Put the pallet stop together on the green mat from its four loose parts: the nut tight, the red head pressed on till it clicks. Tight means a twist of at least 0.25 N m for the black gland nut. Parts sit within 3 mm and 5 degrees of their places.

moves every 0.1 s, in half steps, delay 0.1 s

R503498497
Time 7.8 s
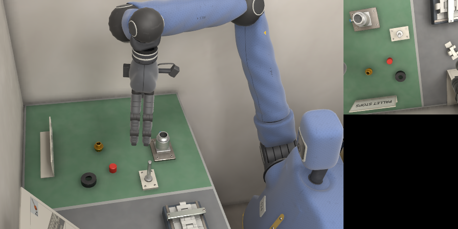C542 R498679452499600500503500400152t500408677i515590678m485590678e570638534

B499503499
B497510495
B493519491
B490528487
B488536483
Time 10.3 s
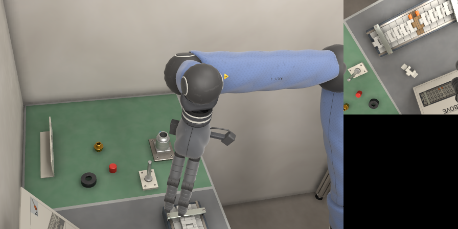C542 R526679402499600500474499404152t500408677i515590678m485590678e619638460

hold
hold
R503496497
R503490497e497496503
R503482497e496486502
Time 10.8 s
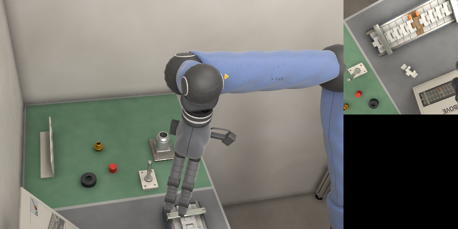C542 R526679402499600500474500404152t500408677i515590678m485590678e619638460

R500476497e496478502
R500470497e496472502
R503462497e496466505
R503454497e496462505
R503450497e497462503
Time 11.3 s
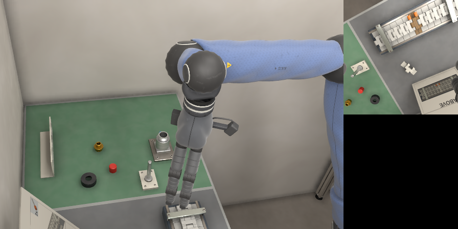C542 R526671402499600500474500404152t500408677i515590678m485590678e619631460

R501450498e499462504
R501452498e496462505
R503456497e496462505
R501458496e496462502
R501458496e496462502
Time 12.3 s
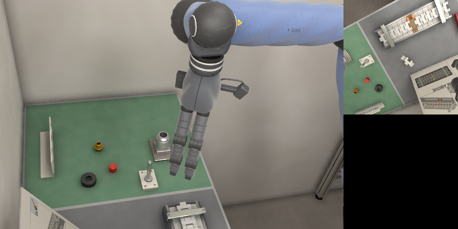C542 R526647402499600500474499404152t500408677i515590678m485590678e619609460

R503458497e496460502
R501456496e496462502
R501456496e496462502
R503458497e497462503
R503460497e497462503
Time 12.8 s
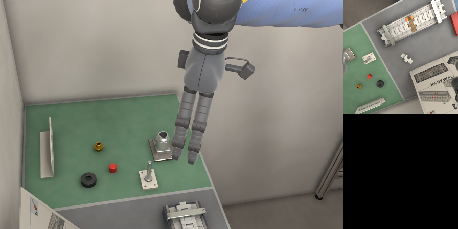C542 R526635401499600500474500404152t500408677i515590678m485590678e619597460

R501458498e496462505
R501458498e495462503
R503456497e497462503
R501458496e496462502
R501458496e495462503
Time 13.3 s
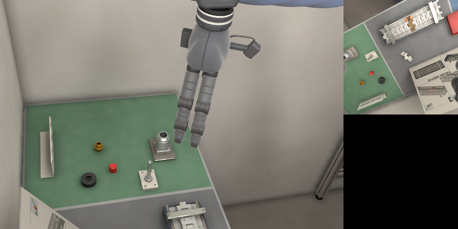C542 R526624402499600500474499404152t500408677i515590678m485590678e619586460

R503458497e496462505
R503458497e497462503
R503458497e497462503
R503456497e496462502
R503456497e496462505
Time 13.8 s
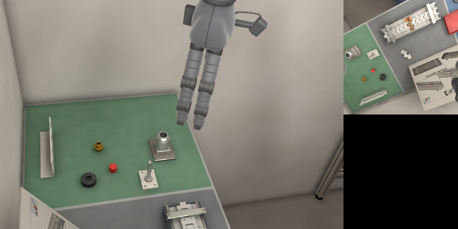C542 R526613402499600500474499404152t500408677i515590678m485590678e619575460

R501456496e495462503
R501458496e496462502
R503460497e496462502
R503460497e496462505
R503464497e495462503
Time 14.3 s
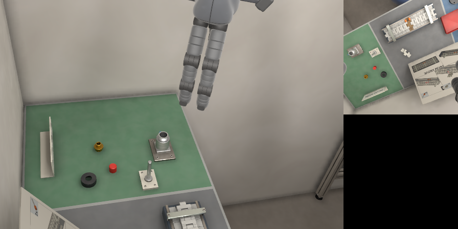C542 R526602402499600500474500404152t500408677i515590678m485590678e619563460

R503472497e494466501
R501480496e494476501
R501486496e495490503
hold
hold
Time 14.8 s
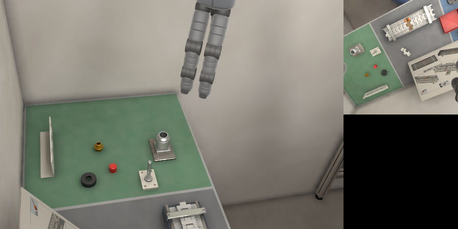C542 R526597402499600500474500404152t500408677i515590678m485590678e619555460

hold
hold
R502498494498504499500t500506500i500494500m500494500
R501498493498508496500t500512500i500488500m500488500e487510515
R498500493496514492500t500511500i500489500m500489500
R496502492494524488500t500510499i500490499m500490499
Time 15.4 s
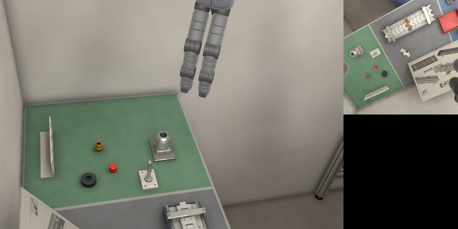C542 R526597401501600499471499404147t500414677i515584679m485584679e618556461

R496502489495536483500t500507499i500490499m500490499
R497500485495546481500t500506500i500489500m500489500
R498502483495552481500t500506500i500488500m500488500e473522530
R499504486498556480500t500507500i500487500m500487500e477520528
R496506489501560480500t500508500i500488500m500488500
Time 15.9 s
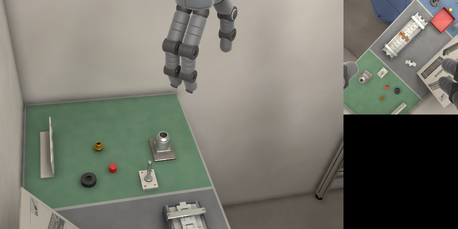C542 R525598398515598491438503421118t500427677i515567678m485567678e613559465

R499506486502562481500t500508500i500488500m500488500
R500508484504564480500t500508500i500488500m500488500e506500502
R497508485506566479500t500509500i500488500m500488500e506498502
R494510488509566479500t500509500i500488500m500488500e506498502
R495512491511568478500t500510500i500488500m500488500e509498502
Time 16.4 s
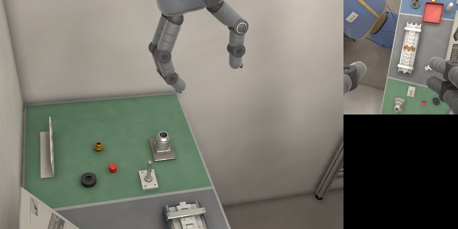C542 R524600395527594481407521471087t500439677i515548678m485548678e613560466

R495514491511570478500t500509500i500488500m500488500e509498505
R495514491513570477500t500511500i500488500m500488500e509498505
R496516492515570476500t500512500i500488500m500488500e509498502
R494520492516572477500t500512500i500489500m500489500e510498503
R491522495516572477500t500512500i500495500m500495500e509498505
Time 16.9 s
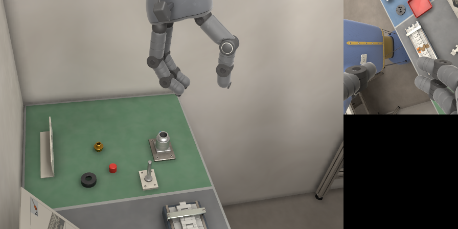C542 R522605394533590471417543536054t500455677i515531678m485531678e615560467

R491524498517572475500t500512500i500496500m500496500
R492526501519574474500t500512500
R490528502520574475500t500502499i500497499m500497499
R489532504519572477500t500509497i500491498m500491498
R489532504519570477500t500502500i500499500m500499500
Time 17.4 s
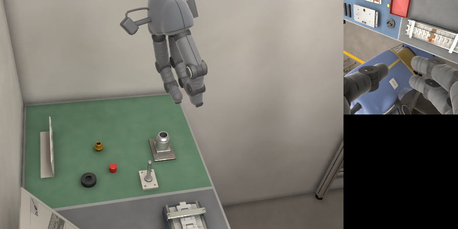C542 R518613394532587462474546585030t500471677i515524678m485524678e617560469

R490536510520572475500t500511498i500494499m500494499
R489540514523574475500t500498501i500504501m500504501
R488544518523576475500t500500501
R488548521523578475500
R488552527524578473500
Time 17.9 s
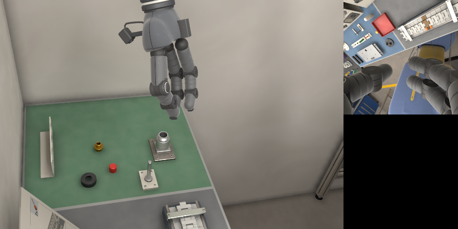C542 R514624398525587458548527584024t500475676i515521678m485521678e618561472

R490554531524578473500e488514518
R491556534525580476500e486520527
R491558536525580476500e477530538
R491560539522578476500e465544552
R491564542520578475500e469548554
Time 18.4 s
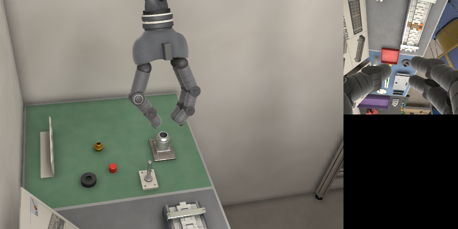C542 R511640408515590460596496527025t500475677i515523678m485523678e615567481

R490568544517580475500e476548555
R490568544516582477500
R490572546515582479500
R489576548514582480500
R491580549511584483500e492560561
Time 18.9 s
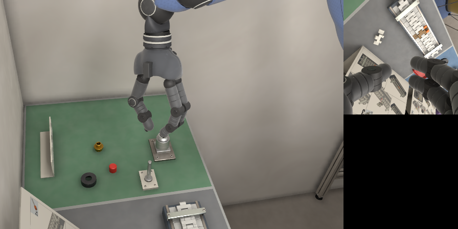C542 R507660422507593464583475450025t500475677i515523678m485523678e608582499

R491584549511584486500e499558558
R495584550513584490500e503558557
R497584552514584493500e505552551
R502582551514582499500e510546544
R505580548514578501500e510540539
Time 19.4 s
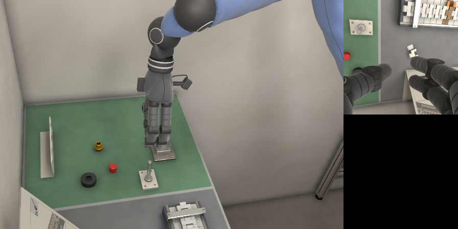C542 R504684437493596474517475405025t500475677i515523678m485523678e608597514

R507576545513574506500e509534533
R507570542512570510500e507528526
R509564536511562512500e502526520
R508556528510552513500e496520512
R506544518508538512500e492514506
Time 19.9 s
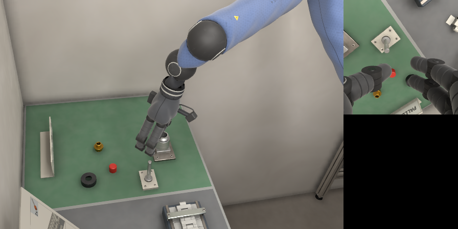C542 R505705451476597495453484413025t500475677i515523678m485523678e610606522

R504534511508528509500e489510501
R503524505505518507500e490508500
R504514501505510504500
R503504500
hold
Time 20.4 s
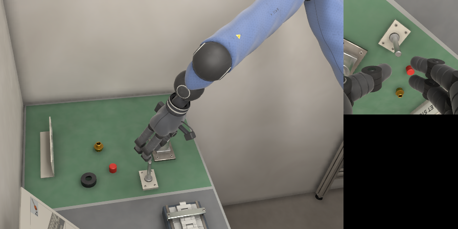C542 R506714455469595507434484427025t500475677i515523678m485523678e607607522

hold
hold
hold
R501496496
R502494494
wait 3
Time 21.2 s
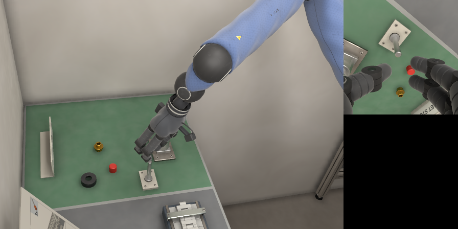C542 R506714454469595507434484426025t500475677i515523678m485523678e607607521

R500504497t500502500i500499500m500499500
R498512499t500509497i500493498m500493498
R497524500t500503499i500498499m500498499
R497532503t500510497i500492498m500492498
R499536502t500500501i500500501m500500501
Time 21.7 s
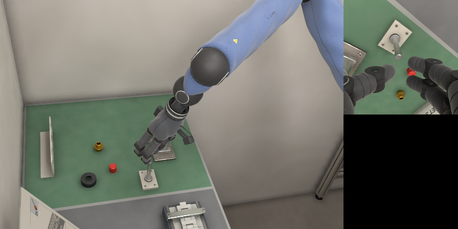C542 R505719455469595507434484426016t500481675i515519677m485519677e606609522

R498532499t500506498i500495499m500495499e491520508
R500526497t500494502i500504501m500504501e493514505
R503520497i500503501m500503501
R503514497
R503508497
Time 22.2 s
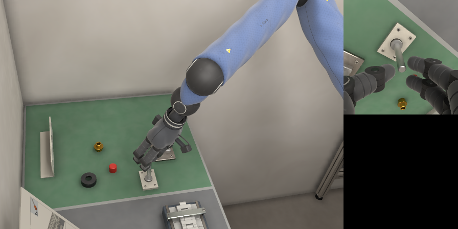C542 R505727455469595507434484426018t500479676i515519677m485519677e603613523

hold
hold
R501496498
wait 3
Rt500504500i500496500m500496500
hold
Rt500504500i500496500m500496500
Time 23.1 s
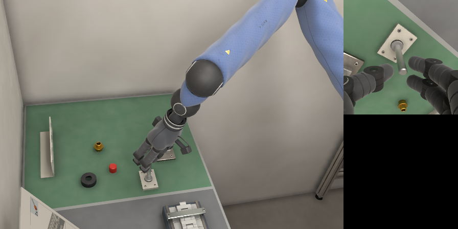C542 R505728455469595507434484426016t500480676i515519678m485519678e602613523

Rt500504500i500496500m500495500
Rt500504500i500496500
Rt500504500i500496500m500495500
Rt500504500i500495500m500495500
Rt500499500i500501500m500495500
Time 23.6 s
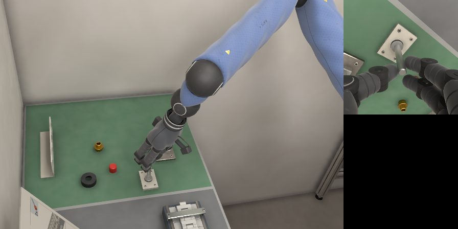C542 R505728455469595507434484426006t500485676i515514678m485513678e602613523

Rm500495500
Rt500503499i500497499m500499499
Rt500507498i500494498m500498498
Rt500510496i500491497m500497497
R501490498t500508497
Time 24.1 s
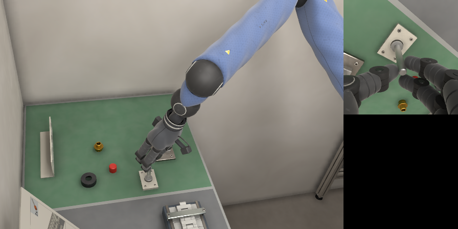C542 R505728455469595507434484426002t500486676i515514678m485508677e602613523

R501478498i500491497m500498499
R503454497
R503428497500502500500e525470495
R506414512499508502500e538468500
R512414536497512500500e554480516
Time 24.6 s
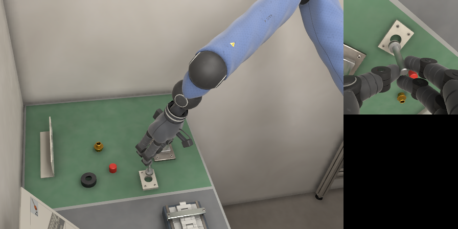C542 R505719455469595507434484427000t500488676i515514678m485505675e606609522

R519430565497516500500e566498530
R526454586496518502500e572516541
R529476591496516502500e571528545
R530488589497514500500e563534543
R525500577498512499500e551534536
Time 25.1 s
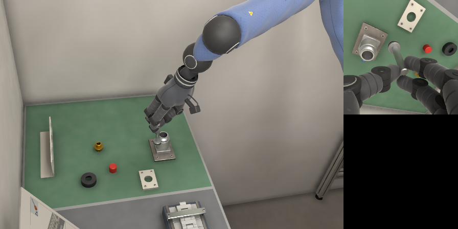C542 R510703474468594508425480438000t500488676i515514678m485505675e624609530

R517510558500508500500e540530530
R512516536
R508516512
R503512500
hold
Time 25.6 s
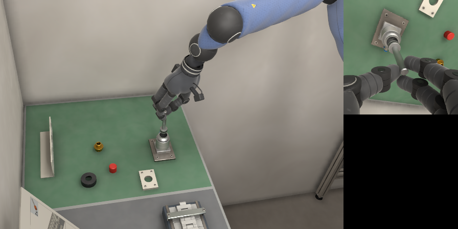C542 R515707488469595508421479442000t500489676i515514679m485505675e633616537

hold
hold
R504498498
R503500500497500500500
R504502501494500501500t500505498i500490496
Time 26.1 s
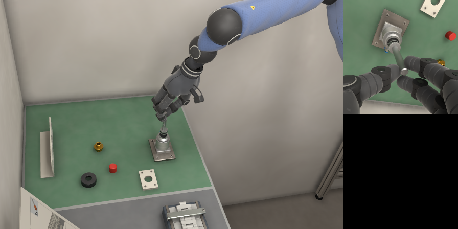C542 R515708488469595509421479442000t500489676i515514679m485505675e633616537

R504502501493500502500
R503502500
R501500498497500503500
R503502497499500502500
R503506497
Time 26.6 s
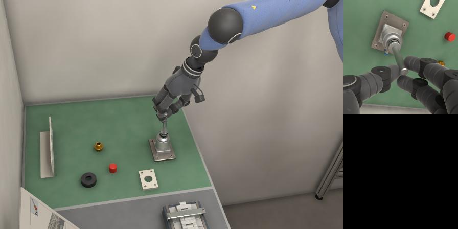C542 R515709489467594505421476443000t500488676i515514678m485505675e636620540

R503508497
R501508498
R501508498
R503508497
R503506497
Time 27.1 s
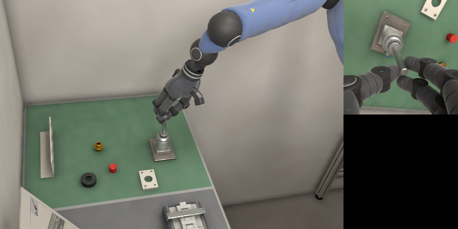C542 R515712489468594504421476443000t500488676i515514678m485505675e636622540

R503506497
R501508496
R500508497
R501506498
R503506497e503504503
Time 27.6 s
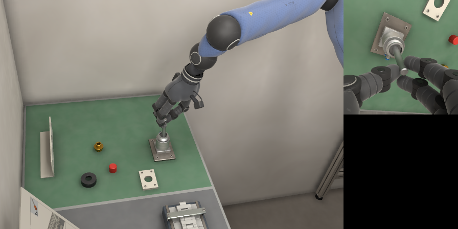C542 R515715489468594505421476443000t500488676i515514678m485505675e635623541

R503508497
R503508497
R503508497
R501508498
R501508498
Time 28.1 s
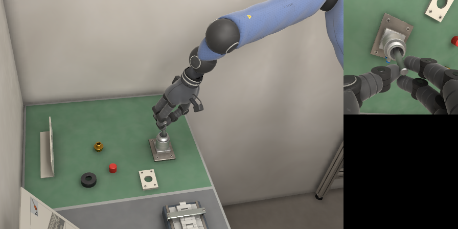C542 R515718489468594504421476443000t500488676i515514678m485505675e635624541

R503508497
R503508497
R503506497
R503506497
R500508497
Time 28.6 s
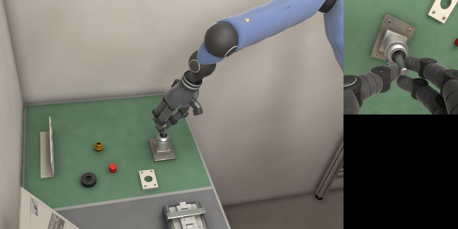C542 R516721489468594504421476443000t500488676i515514678m485505675e634625542

R500506497
hold
hold
Rt500503499i500492497
R501494498t500501500i500497499
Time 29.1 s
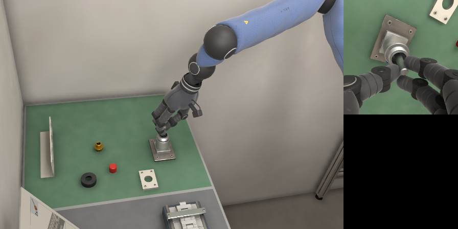C542 R515723489468594504421476443000t500488676i515514678m485505675e634626542

Rt500499500i500501500m500501500
R503492497t500498500i500502500m500503500
R503486497t500497499i500503499m500504500
R498476496t500496499i500504499m500505500
R485460496t500488500i500511500m500515502e493480489
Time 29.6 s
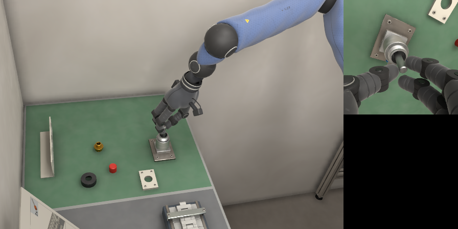C542 R515721489467594504421475443004t500485676i515516678m485508675e634626542

R465452495501498498500t500483501i500515500m500521502e480470481
R437468492504492501500m500519502e450474472
R414496489507488501500e427482469
R404510488510486500500t500497500m500506501e415486464
R404514488512484502500e417492463
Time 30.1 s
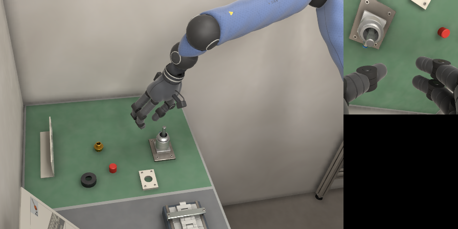C542 R499715488468595505425478438040t500468677i515531678m485529677e623618535

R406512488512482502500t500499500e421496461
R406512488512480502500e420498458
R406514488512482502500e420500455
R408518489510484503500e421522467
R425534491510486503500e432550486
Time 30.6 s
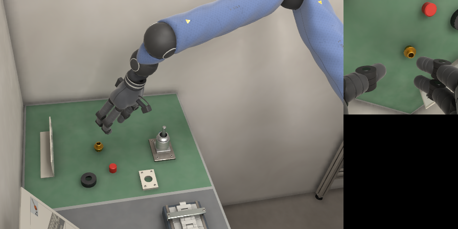C542 R470720485467594510438486423042t500467676i515532678m485531678e595617521

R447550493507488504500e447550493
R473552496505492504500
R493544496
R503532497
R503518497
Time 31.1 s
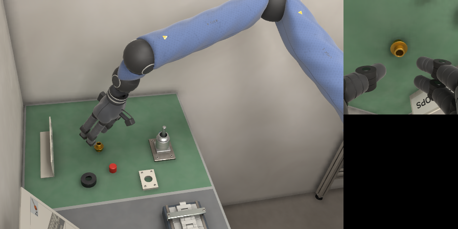C542 R462732484466593511443489419042t500467676i515532678m485531678e587624520

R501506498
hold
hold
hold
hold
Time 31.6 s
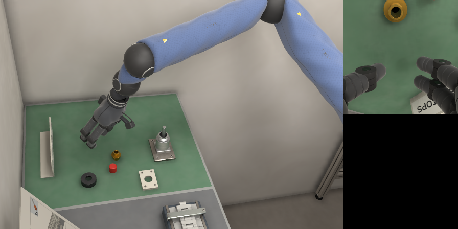C542 R462734484465593511443488419042t500467676i515532678m485531678e587626521

hold
R509498495
R519496490501502498500
R534496481500516497500
R544496474500534497500e492490488
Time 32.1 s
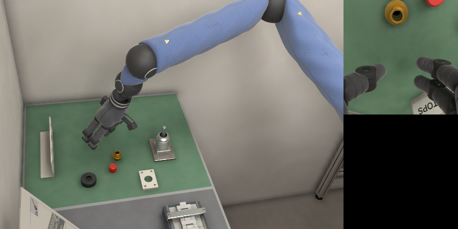C542 R465734483466593512441489420042t500467676i515532678m485531678e588626521

R546496473500552497500e477486474
R541494474500560497500e465488467
R536498478500554497500e467490468
R531498481501544498500e472496474
R523496488503528500500
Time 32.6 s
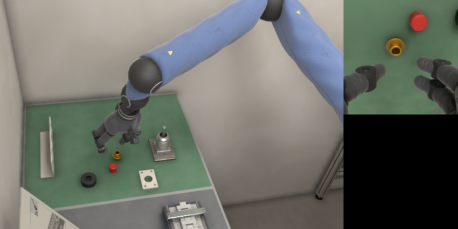C542 R477734477477594526409489459042t500467676i515532678m485531678e582622514

R515496491501514498500
R508496494501506498500
R503498497
hold
hold
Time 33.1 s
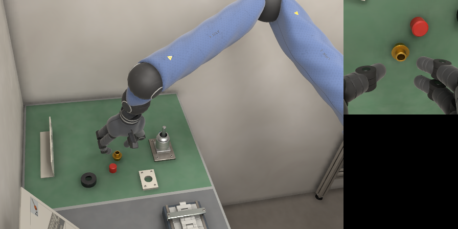C542 R479734476479594528407489465042t500467676i515532678m485531678e581621513

R500504497t500504500i500496500m500496500
R501512496t500506499i500495499m500495499
R501522496t500503500i500497500m500497500
R500528497t500507498i500495499m500495499
R500528497t500514495i500489497m500489497
